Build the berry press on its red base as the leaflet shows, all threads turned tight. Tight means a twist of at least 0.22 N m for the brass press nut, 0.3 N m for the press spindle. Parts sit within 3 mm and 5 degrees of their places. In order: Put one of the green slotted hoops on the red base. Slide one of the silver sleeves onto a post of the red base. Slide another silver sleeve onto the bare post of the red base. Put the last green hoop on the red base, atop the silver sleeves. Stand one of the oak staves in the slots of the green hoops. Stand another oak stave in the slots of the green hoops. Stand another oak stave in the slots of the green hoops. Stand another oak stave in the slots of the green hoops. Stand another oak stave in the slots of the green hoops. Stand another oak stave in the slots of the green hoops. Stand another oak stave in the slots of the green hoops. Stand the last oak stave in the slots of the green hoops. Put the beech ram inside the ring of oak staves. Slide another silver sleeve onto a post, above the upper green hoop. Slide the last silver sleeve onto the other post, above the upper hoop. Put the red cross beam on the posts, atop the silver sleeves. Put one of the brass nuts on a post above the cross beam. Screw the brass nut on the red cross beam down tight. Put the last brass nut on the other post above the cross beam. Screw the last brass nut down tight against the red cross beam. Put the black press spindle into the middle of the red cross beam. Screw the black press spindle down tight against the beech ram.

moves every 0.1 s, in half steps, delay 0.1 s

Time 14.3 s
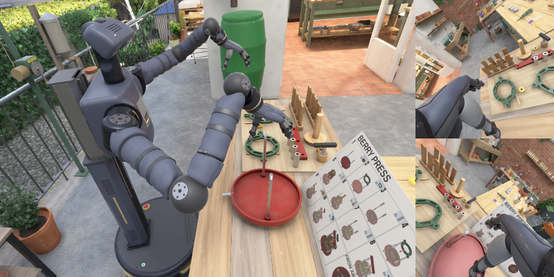C537 R538618409500600500599500517096t515488623i521606624m504606625r487607622l472604602e477613346 L523608536500600500401500483096t515512623i521394624m504394625r487393622l472396602e450598582

hold
R500496500 L500496500
R500484500e500484500 L500484500e500484500
R500468500e500468500 L500468500e500468500
R498456500e500458500 L498456500e500458500
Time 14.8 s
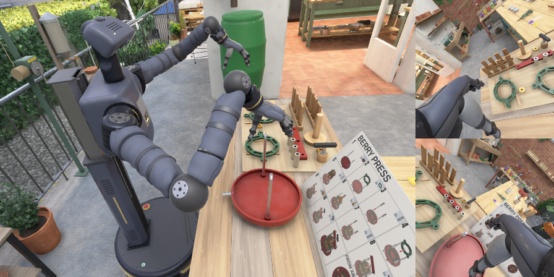C537 R538615409500600500599500517096t515488623i521606624m504606625r487607622l472604602e477609346 L524604536500600500401500483096t515512623i521394624m504394625r487393622l472396602e450595582

R498448500e504454503 L498448500e502454498
R500450500e504456503 L500450500e502456498
R500458500e500460500 L500458500e500460500
R500460500e500460500 L500460500e500460500
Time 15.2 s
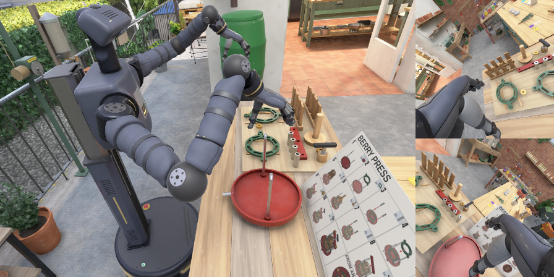C537 R538604409500600500599500517096t515488623i521606624m504606625r487607622l472604602e478600347 L523593536500600500401500483096t515512623i521394624m504394625r487393622l472396602e450585582

R500460500e500460500 L500460500e500460500
R500462500e498460500 L500462500e500462500
R500460500e498458500 L500460500e500458502
R500458500e498456500 L500458500e498456502
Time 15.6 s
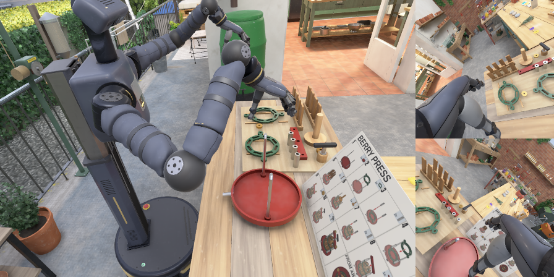C537 R538596409500600500599500517096t515488623i521606624m504606625r487607622l472604602e478591347 L524585536500600500401500483096t515512623i521394624m504394625r487393622l472396602e450576582

R500462500e496458497 L498464500e497458504
R498476500e496470497 L498476500e497470504
Re496488497
R500500500
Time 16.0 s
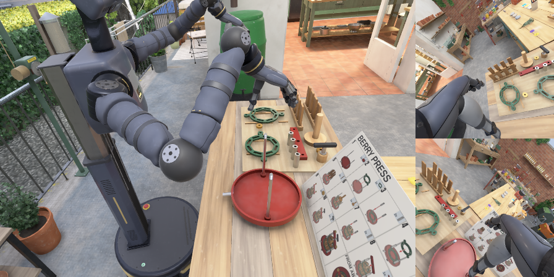C537 R537590409500600500599500517096t515488623i521606624m504606625r487607622l472604602e477584346 L523579536500600500401500483096t515512623i521394624m504394625r487393622l472396602e449570582

L502500500
hold
hold
hold
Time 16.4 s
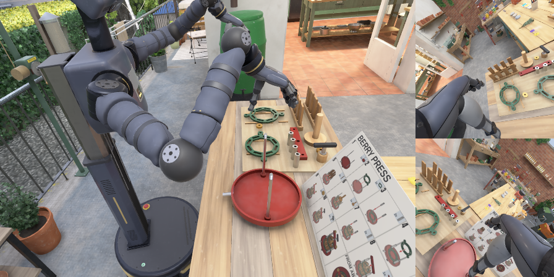C537 R538590409500600500599500517096t515488623i521606624m504606625r487607622l472604602e477585346 L524579536500600500401500483096t515512623i521394624m504394625r487393622l472396602e450570582

Lr500504501
Li501500500m501500500r500524499l501512505
Li502500500m502500500r501558481l504543504
Lr502560455l507563481
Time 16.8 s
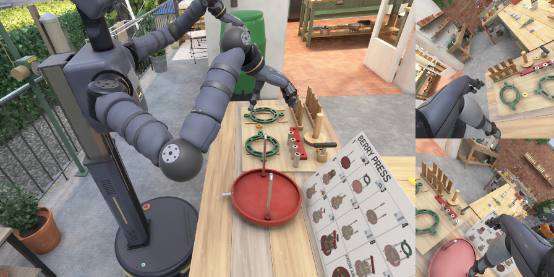C537 R538590409500600500599500517096t515488623i521606624m504606625r487607622l472604602e477585346 L524579536500600500401500483096t515512623i522395624m505394625r487421620l473411608e450570582

Li502500500r503540449l506551456
Ll503524456
Ll500502474
Ll500500494
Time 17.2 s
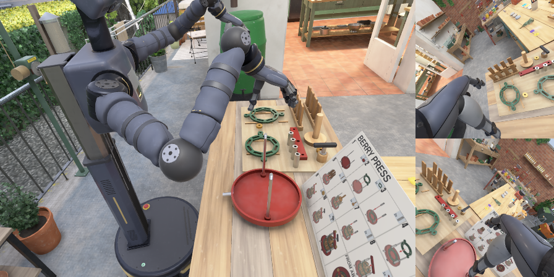C537 R538590409500600500599500517096t515488623i521606624m504606625r487607622l472604602e477585346 L523579536500600500401500483096t515512623i524395624m506394625r490461570l478462563e450570582

Lr500499496l500499497 B501500502
B505500513
Lr500500498l501500498 B511500531
R503500505 L501502506r500500499l501500499 B517501548
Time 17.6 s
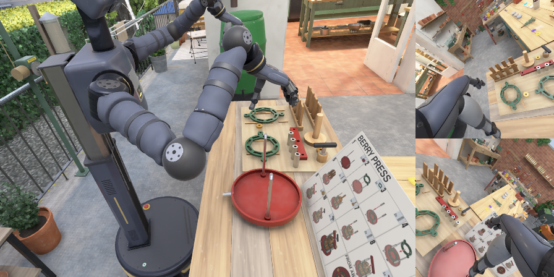C537 R541590414500600501598500521096t515488623i521606624m504606625r487607622l472604602e484585350 L522579541500600500402500479096t515512623i524395624m506394625r490460566l478461560e447570585

R506502509 B521501558
B522501560
R499500504 B520501555
B515501543
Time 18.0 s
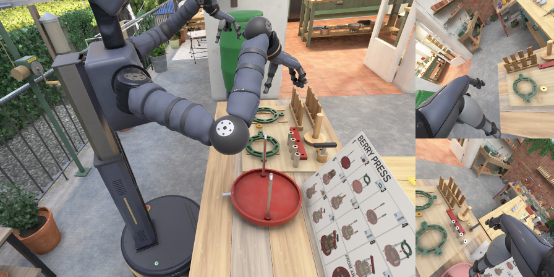C537 R556591445500600500593500538096t515488623i521606624m504606625r487607622l472604602e510585370 L515580566500600500407500462096t515512623i524395624m506394625r490460566l479461560e432570595

R495496493 B509500525
L497496493 B503500505
R498498491 L500496492 B500500489
B499500476
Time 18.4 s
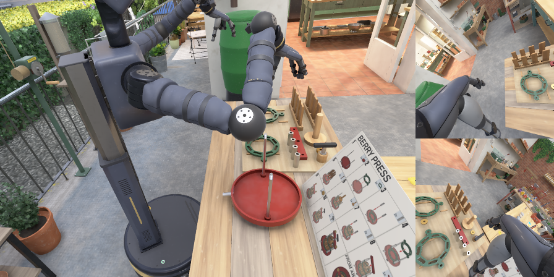C537 R558590450500600500591500541096t515488623i521606624m504606625r487607622l472604602e515585374 L513579570500600500409500459096t515512623i524395624m506394625r490460566l479461560e430570596

B500500464
R500500498 L504500499 B500500454
R500500498 B500500444
R501500496 L501500496 B500500436
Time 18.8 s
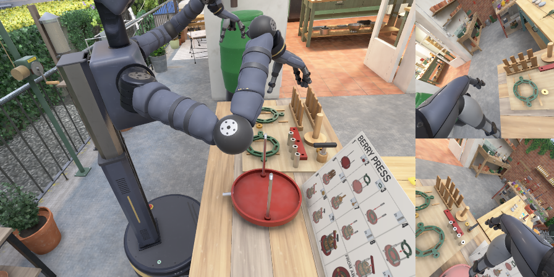C537 R555590430500600500596500528096t515488623i521606624m504606625r487607622l472604602e502585361 L527579555500600500404500472096t515512623i524395624m506394625r490460566l479461560e448570592

R499500496 B500500430
R499500496 B500500426
B500500423
L500500500 B500500423
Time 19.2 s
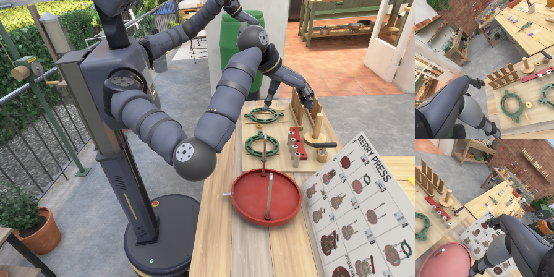C537 R545590397500600500600500507096t515488623i521606624m504606625r487607622l472604602e478585342 L544579525500600500400500493096t515512623i524395624m506394625r490460566l479461560e475570579

B500500425
B500500428
B500500434
B500500441
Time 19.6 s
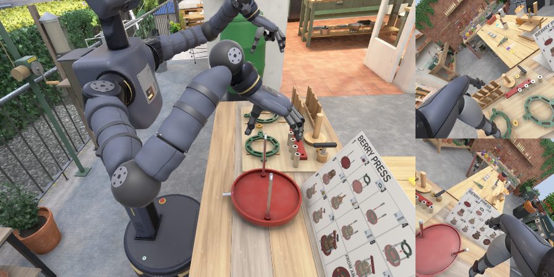C537 R527590368500600500599500485096t515488623i521606624m504606625r487607622l472604602e450585329 L555579494500600500401500515096t515512623i524395624m506394625r490460566l479461560e499570561

B500500451
L499500504 B500500461
R501500504 B500500473
L501500506 B500500485
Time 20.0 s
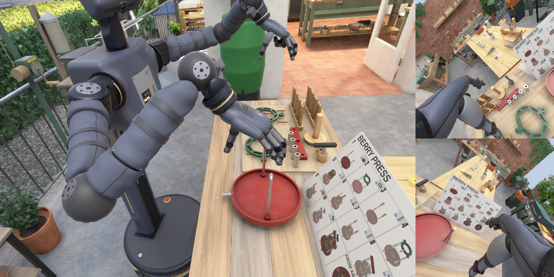C537 R515590354500600500596500473096t515488623i521606624m504606625r487607622l472604602e433585324 L557579475500600500404500527096t515512623i524395624m506394625r490460566l479461560e511570549

R503498505 L501500506
hold
hold
hold
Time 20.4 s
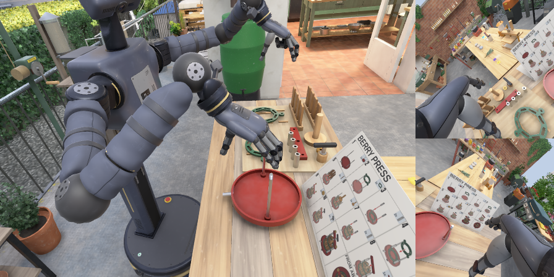C537 R515590354500600500596500472096t515488623i521606624m504606625r487607622l472604602e433585324 L558579475500600500404500528096t515512623i524395624m506394625r490460566l479461560e511570549

hold
L501512506500502500500t500497501i500506501m500503500
L503528517500506500500t500489501i500515501m500512500
L506554532500512500500t500488501i500514501
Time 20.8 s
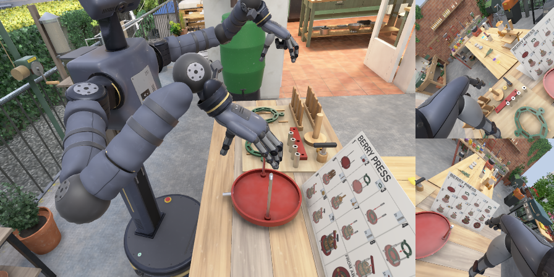C537 R515590354500600500596500472096t515488623i521606624m504606625r487607622l472604602e433585324 L558582476500600500405500530094t515509624i524402626m506398625r490460566l479461560e510572551

L507578546500518500500t500487500i500511500m500512500
L507598556500526500500t500489500i500511500m500512500
L509608561500532500500t500487500i500511500m500512500
L510612563500538500500t500486500i500511500m500512500
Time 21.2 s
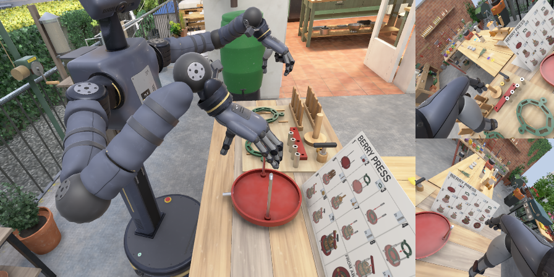C537 R515590354500600500596500472096t515488623i521606624m504606625r487607622l472604602e433585324 L560602487500600500412500547062t515493624i524417626m506414625r490460566l479461560e501582564

L510612563500540500500t500488500i500506500m500512500
L510614563498542500500t500491500i500505500m500505500e446516547
L510614563498544500500t500498500i500504500m500505500
L512614565500544500500t500498500m500503500
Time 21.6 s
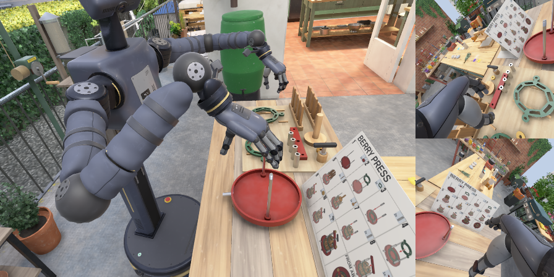C537 R515590354500600500596500472096t515488623i521606624m504606625r487607622l472604602e433584324 L562627501500600500431500572042t515481624i524425626m506424625r490460566l479461560e489586574

L510614563500544500500t500493499i499505499m500506499l500500499
L510614563500542500500t500498500i500501500m500502500l499500500
L510612563500538498500l500500501
L511606559500534498500l500500501
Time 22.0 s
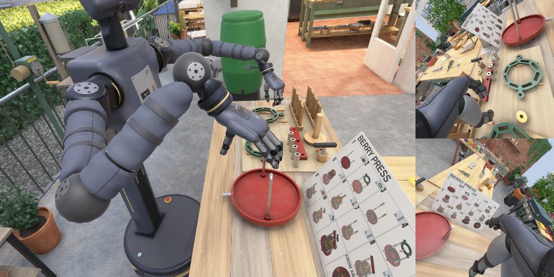C537 R515590354500600500596500472096t515488623i521606624m504606625r487607622l472604602e433584324 L564652515499600500455500589036t515478624i524427625m506428625r490460566l478461560e487593574

L510596553500528498500t500502500
L507580540502520498500
L503564529502512500500
L501544515
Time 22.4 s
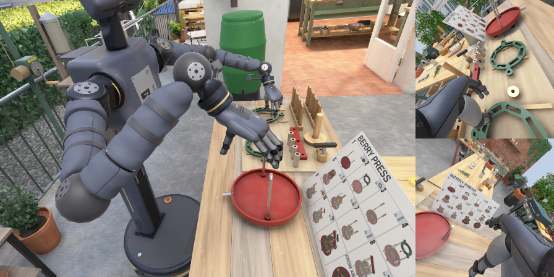C537 R515590354500600500596500472096t515488623i521606624m504606625r487607622l472604602e433584324 L566670524499600500470500595038t515480624i524427626m506427625r490460566l479461560e489601570

L501528504
L502512500500500498500
L500502500
hold
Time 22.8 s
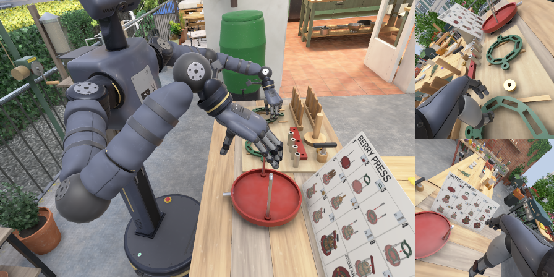C537 R515590354500600500596500472096t515488623i521606624m504606625r487607622l472604602e433584324 L566673525500600500470500595038t515480624i524427626m506427625r490460566l479461560e490603568

hold
hold
L498508500
L498518500e505502497
L498528498
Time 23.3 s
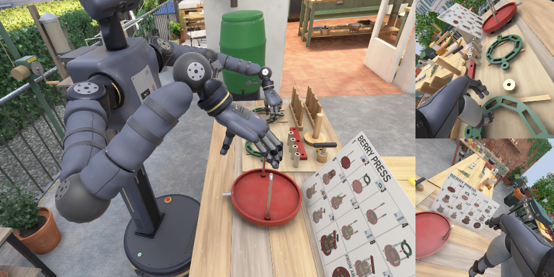C537 R515590354500600500596500472096t515488623i521606624m504606625r487607622l472604602e433585324 L566675525500600500470500595038t515480624i524427626m506427625r490460566l479461560e490603568

L500532498
L500528500
L500518500
hold
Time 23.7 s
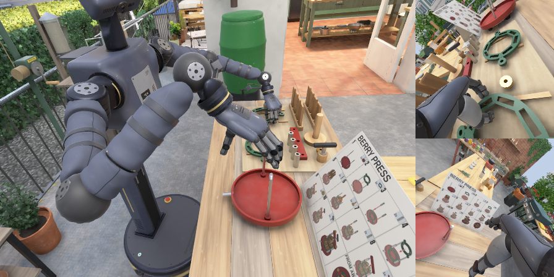C537 R515590354500600500596500472096t515488623i521606624m504606625r487607622l472604602e433585324 L566681524500600500470500595038t515480624i524427626m506427625r490460566l479461560e490606566

hold
L500500502t500496500i500505500m500504500
Lt500495500i500506500m500505500
Lt500495500i500506500m500505500
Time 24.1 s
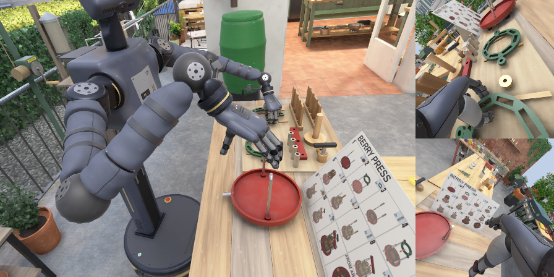C537 R515590354500600500596500472096t515488623i521606624m504606625r487607622l472604602e433585324 L566681525500600500470500595032t515477624i524431626m506430625r490460566l479461560e490606566

Lt500496500i500506500m500505500
Lt500496500i500506500m501500500
Lt500496500i500501499
Lt500499500i500502499m500502499
Lt501490497i499507498m499507498r500500499l500500498
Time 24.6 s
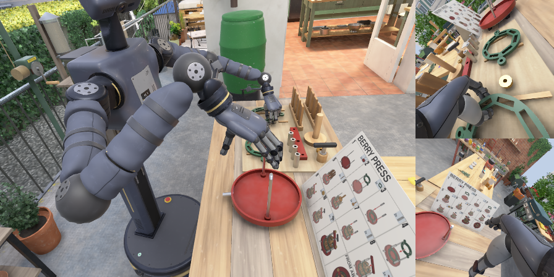C537 R515590354500600500596500472096t515488623i521606624m504606625r487607622l472604602e433585324 L566681524500600500470500595026t515473625i524434625m507431626r490460566l479461560e490606566

Lt502481494i498513497m499512496r500500497l501500497
Lt502474491i498516495m499514495
Lt502476492r500500497l501499497
Lt502476491i497517494r500500497
Ll500500498
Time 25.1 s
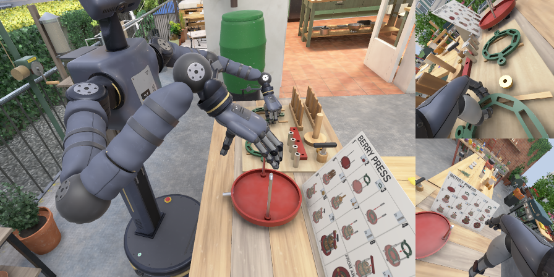C537 R515590354500600500596500472096t515488623i521606624m504606625r487607622l472604602e433585324 L566681524500600500470500595021t515471624i525436626m506435625r490460562l479460556e491606566

Lr500500497l500500498
Lm500512495l500500498
L500496502
L500486502r500499498l500499498
L500468502
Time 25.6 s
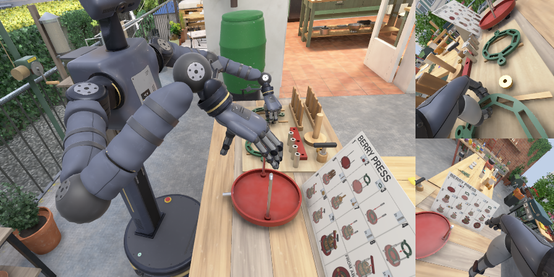C537 R515590354500600500596500472096t515488623i521606624m504606625r487607622l472604602e433585324 L566681524500600500470500595021t515471624i523436625m506435625r491460559l479460554e490606567

L498440498
L498416487t503474491i498514496m500510497r499499499l500499498
L495408454502492500500t502485495i499508498m500506498r499499499
L492410423502482502500t502490497m500503500
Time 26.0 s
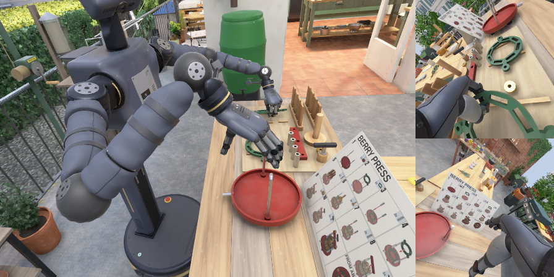C537 R515590354500600500596500472096t515488623i521606624m504606625r487607622l472604602e433585324 L566667523500600500469500595000t516456619i522447622m506446621r490459557l478459552e489599571

L488422402501472504500t502489496i500507498m500504499r500499499e512468502
L488432392501466504500t502488496i499509498m500505499
L489438388501462504500t502488495i499509497m499507498r500498499
L489438388501458504500t502487494i498510496m499508497
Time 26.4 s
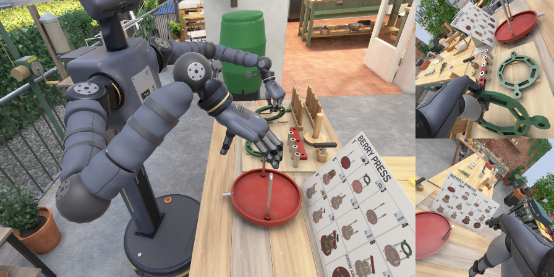C537 R515590354500600500596500472096t515488623i521606624m504606625r487607622l472604602e433585324 L563651501497600502450497587000t515454620i523447624m506445623r490458556l478458551e493594569

L487436388501454504500t502486494i498511496m499509496
L487436388501450504500m500509496
L489438390501448504500
L489438390501448504500t503485493i497511496m499509496
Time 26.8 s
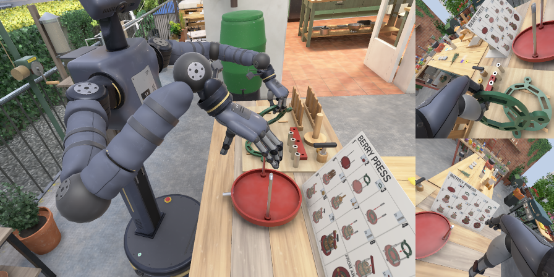C537 R515590354500600500596500472096t515488623i521606624m504606625r487607622l472604602e433585324 L560638477494600502424494565000t515455621i523449624m506446623r490457555l478458551e503594558

L489440390503450505500t503484493m499510496
L489442390503450505500e561482385
L489446390503448505500i498512495e555472374
L487448388503448505500t503482492m499508496e545470364
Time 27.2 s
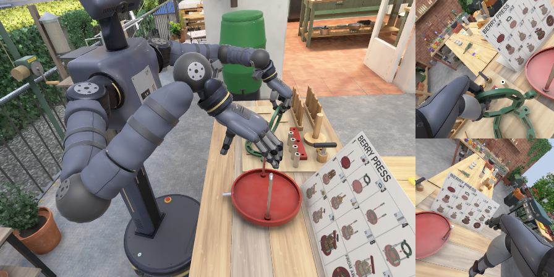C537 R515590354500600500596500472096t515488623i521606624m504606625r487607622l472604602e433584324 L558626453490600500406491532000t515455621i523449625m507450623r490457556l478458551e516591533

L486456383501452504500i497513495e532470355
L487462379501456504500
L487468377502460502500t502481492e502460352
L485472377502462502500t502481491m499508496e488448353
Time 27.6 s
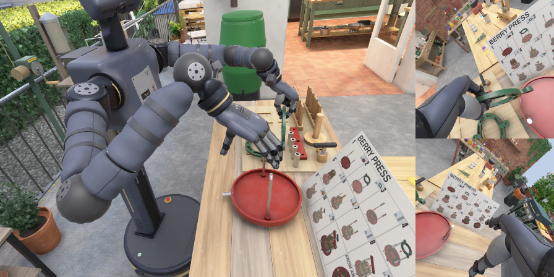C537 R515590354500600500596500472096t515488623i521606624m504606625r487607622l472604602e433585324 L555617428487599498401487497000t516456622i523449625m507450623r490457556l478458551e520583501

L485478387502468502500i497514494e474456361
L485486399502474502500t503480491e465458377
L490508427500484500500m498509495e470470413
L495526454500492498500e479488449
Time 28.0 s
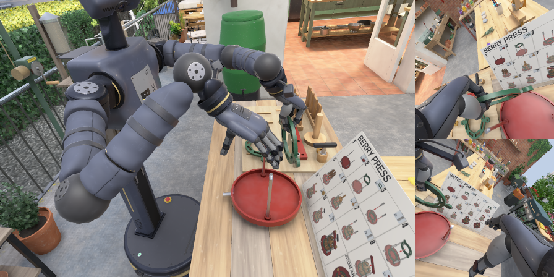C537 R515590354500600500596500472096t515488623i521606624m504606625r487607622l472604602e433585324 L552614404485599497404485475000t516456622i522449626m507450623r490457556l478458551e513575476

L499530482e492498480
L501522496498500500500e500500498
L502510502t503480490i497515493e502502502
L500502502e504500503
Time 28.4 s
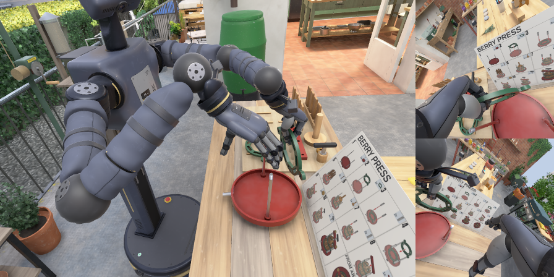C537 R515590354500600500596500472096t515488623i521606624m504606625r487607622l472604602e433585324 L552620400486599496405485473000t515455622i522449626m505451623r490457556l478458551e512575473

Le502498502
hold
Li502517493
hold
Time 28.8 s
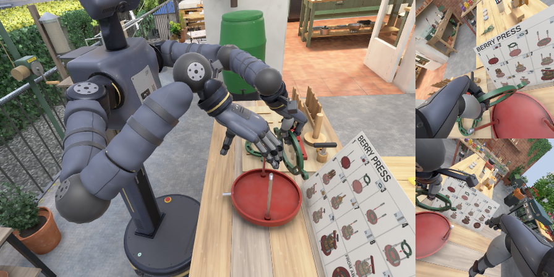C537 R515590354500600500596500472096t515488623i521606624m504606625r487607622l472604602e433584324 L552620400486599496405485473000t514456622i518448626m505451623r490457556l478458551e512574473

hold
Re500502500 L499498514e507490516
L498498532e517484538
L496498560e528492565
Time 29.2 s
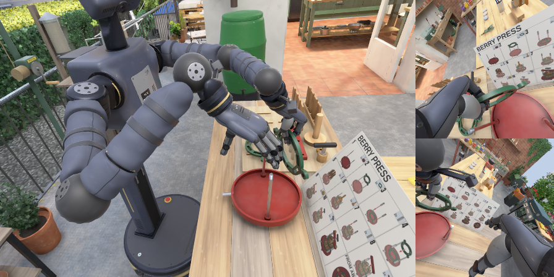C537 R515590354500600500596500472096t515488623i521606624m504606625r487607622l472604602e433584324 L552620402486599496405485473000t514456622i517448626m505451623r490457556l478458551e514573477

Re500500500 L494500582e528500585
L494504597500500502500e529502595
L493504598
L493502598500500502500
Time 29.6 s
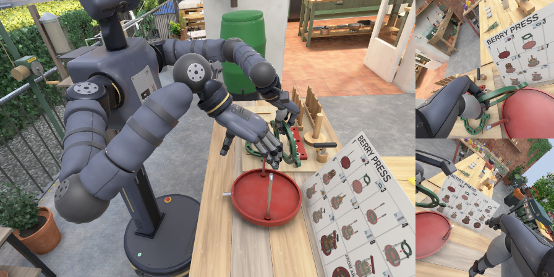C537 R515590354500600500596500472096t515488623i521606624m504606625r487607622l472604602e433584324 L551621420486599496405485473000t514456622i517448626m505451623r490457556l478458551e520573498

L491506598
L491508598
L491508598500500502500e496502595
L491510598499500504500
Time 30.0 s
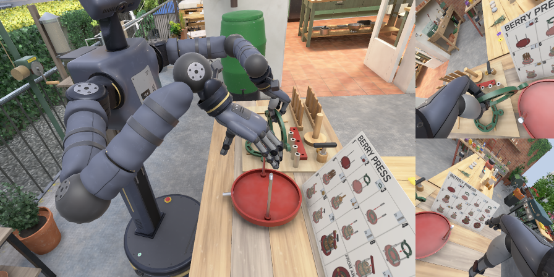C537 R515590354500600500596500472096t515488623i521606624m504606625r487607622l472604602e433585324 L549623441485599495405485473000t514456622i517448626m505451623r490457556l478458551e520575519

L490514596
L490516596
L490518596502500502500
L488518595e465502587
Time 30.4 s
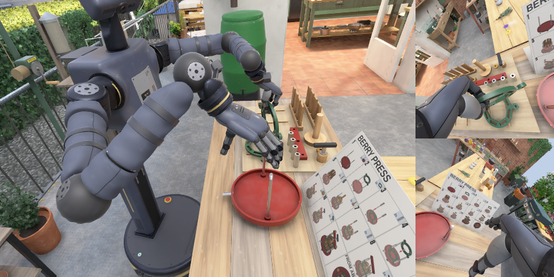C537 R515590354500600500596500472096t515488623i521606624m504606625r487607622l472604602e433585324 L547626462484599495405483473000t514456622i517448626m505451623r490457556l478458551e515578540

L488520595500500502500
L488520595500500502500
L488520595499500504500
L490518596
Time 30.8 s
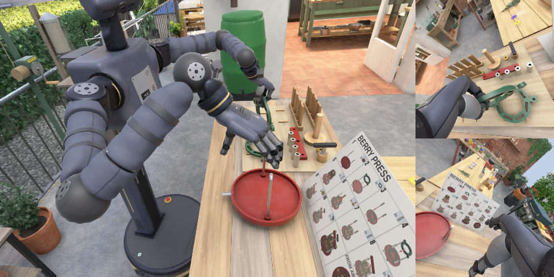C537 R515590354500600500596500472096t515488623i521606624m504606625r487607622l472604602e433585324 L544631483482598495405481473000t514456622i517448626m505451623r490457556l478458551e505579559

L490520596
L490520594
L488520593502500502500
L488520593
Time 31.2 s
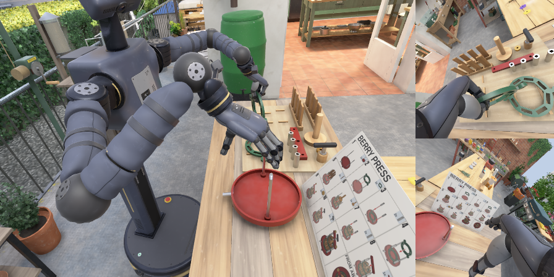C537 R515590354500600500596500472096t515488623i521606624m504606625r487607622l472604602e433585324 L542636503481598495406480473000t514456622i517448626m505451623r490457556l478458551e490579574

L489520590500500502500
L490520575
L492520562
L494524552
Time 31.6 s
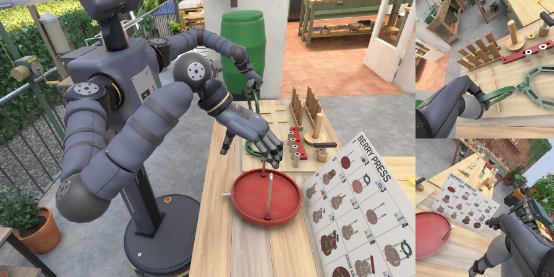C537 R515590354500600500596500472096t515488623i521606624m504606625r487607622l472604602e433585324 L540640521480598494406479473000t514456622i517448626m505451623r490457556l478458551e477578583

L493528546
L492532539
L493534535
L495528526
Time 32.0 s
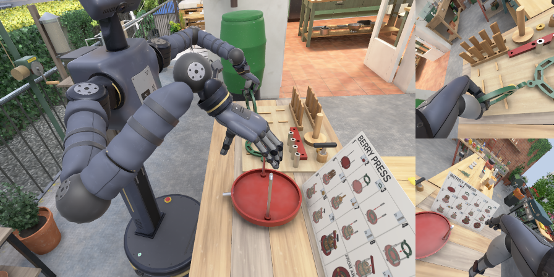C537 R515590354500600500596500472096t515488623i521606624m504606625r487607622l472604602e433585324 L539647531480598495406479474000t514456622i517448626m505451623r490457556l478458551e471578586

L497518516
L499508506
hold
hold
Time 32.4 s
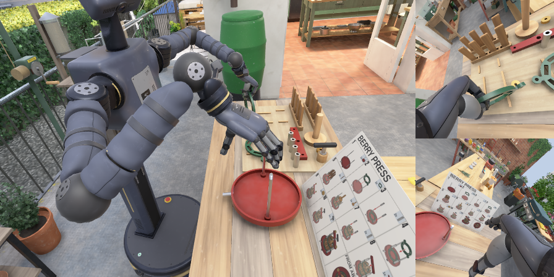C537 R515590354500600500596500472096t515488623i521606624m504606625r487607622l472604602e433585324 L538651534480598495406479473000t514456622i517448626m505451623r490457556l478458551e470578587

L500496500
hold
hold
hold
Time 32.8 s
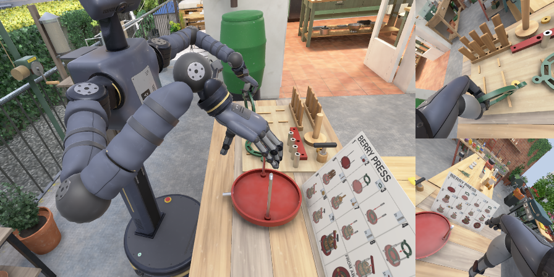C537 R515590354500600500596500472096t515488623i521606624m504606625r487607622l472604602e433585324 L538651534480598495406479473000t514456622i517448626m505451623r490457556l478458551e470578587

L504506501t504484493i503514494m501506497
L510514502t503487495i504513495m501504498
L516516503t502490496i503511496m500503498
L521512506t501492497i500509497m499502499
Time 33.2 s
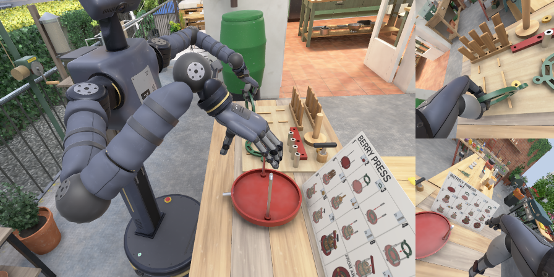C537 R515590354500600500596500472096t515488623i521606624m504606625r487607622l472604602e433585324 L540653534480598495406479473000t516456623i523449625m506451624r490457556l478458551e471578586

L525510507t501493497i498507497
L529508506t500494498
L531508506500500498500m500501499
L533508508t500494498i498506498
